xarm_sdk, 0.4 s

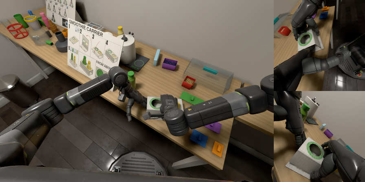R 383 -107 39, 23 0 -97, 97 -1 23, 64, tips 14 -6 123, 16 104 124, 6 44 71, -9 41 63, -21 39 57. L 366 48 15, -25 22 -94, -12 96 26, 96, tips 112 -17 71, 26 -142 99, 8 -159 95, -14 -148 93, -23 -33 62. Base. Camera 78 5 607, 57 4 -82, 6 -100 0
right.set_servo_cartesian([382.6, -107.0, 39.1, 166.9, 0.0, 89.1])
right.set_gripper_position(570)
right.move_thumb(13.8, -5.7, 123.1)
right.move_index(16.2, 103.9, 124.4)
right.move_middle(6.2, 43.6, 71.1)
right.move_ring(-9.5, 40.7, 63.3)
right.move_little(-21.3, 39.5, 57.4)
left.set_servo_cartesian([366.0, 47.5, 15.3, 164.6, -12.4, -169.4])
left.set_gripper_position(850)
left.move_thumb(111.8, -16.7, 71.1)
left.move_index(26.2, -142.3, 98.6)
left.move_middle(8.4, -158.7, 94.9)
left.move_ring(-14.1, -148.2, 93.1)
left.move_little(-22.6, -33.0, 62.5)
base.move(0.0, 0.0, 0.0)

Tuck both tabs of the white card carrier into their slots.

right.set_servo_cartesian([380.4, -107.9, 29.6, 167.9, 0.1, 89.1])
right.set_gripper_position(431)
right.move_thumb(14.9, 4.9, 123.1)
right.move_index(16.2, 97.2, 126.3)
right.move_middle(6.2, 43.5, 71.6)
right.move_ring(-9.5, 40.8, 63.7)
right.move_little(-21.0, 39.5, 57.7)
left.set_servo_cartesian([363.1, 52.3, -1.3, 164.9, -13.7, -169.6])
left.move_thumb(111.8, -16.7, 71.0)
left.move_index(26.3, -144.9, 95.1)
left.move_middle(6.3, -156.3, 98.1)
left.move_ring(-19.2, -141.9, 100.5)
left.move_little(-22.5, -32.5, 63.0)
